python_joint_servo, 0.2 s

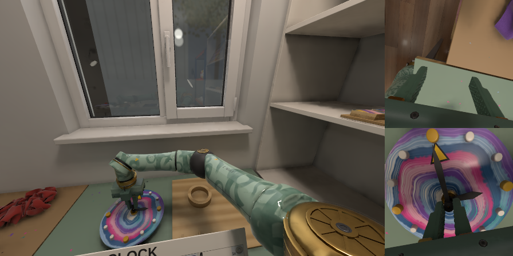R joints 88 28 -83 70 -134 104 50, 607 -198 83, 1 0 -100, -66 -75 -1, 15. L joints 92 44 -72 79 124 -124 -52, 585 306 182, 0 0 -100, 78 -63 -1, 70. Torso joints 260. Base. Camera 161 -70 575, 62 -70 -35, -75 -66 0
right.servo_j([1.533, 0.496, -1.457, 1.216, -2.332, 1.811, 0.866])
right.gripper.move(0.015)
left.servo_j([1.597, 0.762, -1.261, 1.375, 2.169, -2.167, -0.913])
left.gripper.move(0.070)
torso.move(0.260)
base.move(0.000, 0.000, 0.000)

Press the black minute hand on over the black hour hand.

right.servo_j([1.535, 0.496, -1.457, 1.210, -2.327, 1.814, 0.858])
right.gripper.move(0.008)
